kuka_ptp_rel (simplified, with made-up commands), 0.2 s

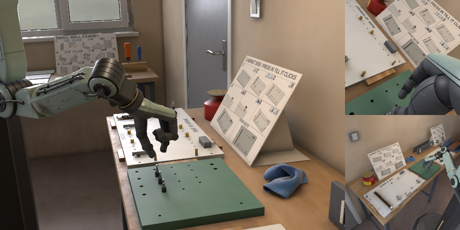R joints -3 -5 115 39 -91 -61, 442 161 77, 2 9 -100, 32 94 9, 7, tips 20 38 149, 21 75 150, 8 53 89, -13 48 79. Torso joints 733. Base. Camera 1021 -616 457, -54 79 -28, 83 55 -4

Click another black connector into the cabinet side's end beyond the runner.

PTP_REL {A1 0.64, A2 0.21, A3 -0.42, A4 0.20, A5 -0.22, A6 -0.59}
GRIP(7.3)
